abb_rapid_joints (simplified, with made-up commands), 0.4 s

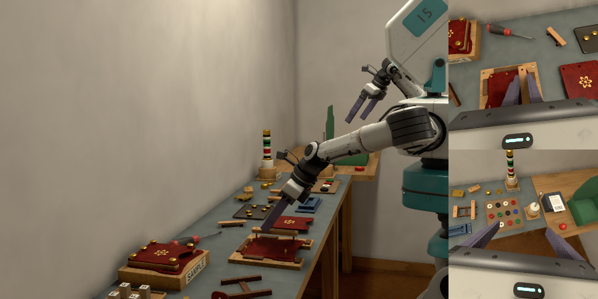R joints 80 63 -35 121 -102 112 49, 462 -329 1132, 57 -3 -82, -6 -100 0, 128. L joints 55 110 -72 132 -122 48 58, 389 484 901, 55 17 -82, 30 -95 1, 20. Torso joints 328. Base. Camera -331 1575 1338, 61 -77 -16, -79 -62 -4
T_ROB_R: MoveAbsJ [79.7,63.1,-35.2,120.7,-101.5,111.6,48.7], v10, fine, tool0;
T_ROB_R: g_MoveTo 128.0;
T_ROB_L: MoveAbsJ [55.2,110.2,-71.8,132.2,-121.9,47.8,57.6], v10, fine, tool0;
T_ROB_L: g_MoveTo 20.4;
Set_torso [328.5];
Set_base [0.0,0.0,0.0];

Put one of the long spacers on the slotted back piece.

T_ROB_L: MoveAbsJ [54.8,109.6,-73.1,132.0,-124.0,47.0,59.0], v30, fine, tool0;
T_ROB_L: g_MoveTo 8.9;
